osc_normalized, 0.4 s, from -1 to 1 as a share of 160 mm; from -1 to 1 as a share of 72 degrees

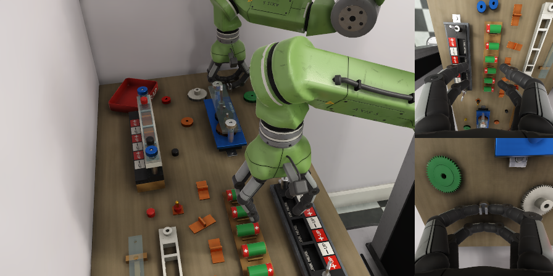R 376 -396 6, 0 0 -100, 100 0 0, 12, tips 18 -13 130, 18 14 131, -18 5 130, -18 -5 130. L 421 165 151, -1 0 -100, 100 1 -1, 56, tips 18 36 147, 18 -36 147, -18 -36 147, -18 36 147. Base. Camera 587 585 683, -11 -74 -66, -98 17 -3

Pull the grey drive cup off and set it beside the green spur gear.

[-0.001, -0.001, -0.002, 0.000, 0.000, 0.000, 0.76, -0.001, -0.069, 0.029, 0.013, 0.107, 0.054, 0.000, 0.101, 0.053, 0.000, -0.099, 0.053, 0.000, 0.000, 0.000, 0.000, 0.000, 0.000, 0.11, 0.000, 0.000, 0.000, 0.000, 0.000, 0.000, 0.000, 0.000, 0.000, 0.000, 0.000, 0.000, 0.000, 0.000, 0.000]
